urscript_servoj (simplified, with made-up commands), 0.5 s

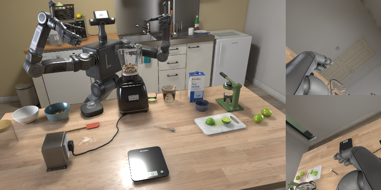R joints 73 105 4 112 -69 91 -69, 252 -395 1406, 68 65 -33, 60 -76 -25, 96, tips 15 -12 123, 21 106 124, 4 106 125, -13 107 122, -28 104 102. L joints 76 22 -9 100 -86 73 -101, 423 67 1412, -35 -94 0, -94 34 -8, 96, tips 15 12 123, 21 -106 124, 4 -106 125, -13 -107 122, -28 -104 102. Torso joints 287. Camera 1213 -1175 1628, -53 72 -45, 82 57 -5
right: servoj([1.2681, 1.8300, 0.0746, 1.9565, -1.2104, 1.5882, -1.2028])
right: rq_move(0)
right: set_thumb([0.015, -0.012, 0.123])
right: set_index([0.021, 0.106, 0.124])
right: set_middle([0.004, 0.106, 0.125])
right: set_ring([-0.013, 0.107, 0.122])
right: set_little([-0.028, 0.104, 0.102])
left: servoj([1.3297, 0.3763, -0.1525, 1.7399, -1.5075, 1.2753, -1.7546])
left: rq_move(0)
left: set_thumb([0.015, 0.012, 0.123])
left: set_index([0.021, -0.106, 0.124])
left: set_middle([0.004, -0.106, 0.125])
left: set_ring([-0.013, -0.107, 0.122])
left: set_little([-0.028, -0.104, 0.102])
set_torso([0.287])

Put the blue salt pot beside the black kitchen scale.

right: servoj([1.4720, 1.7833, -0.4327, 1.8960, -1.0675, 1.4478, -1.1846])
left: servoj([1.2184, 0.2221, -0.1558, 1.6272, -1.4466, 1.1554, -1.6930])
set_torso([0.286])
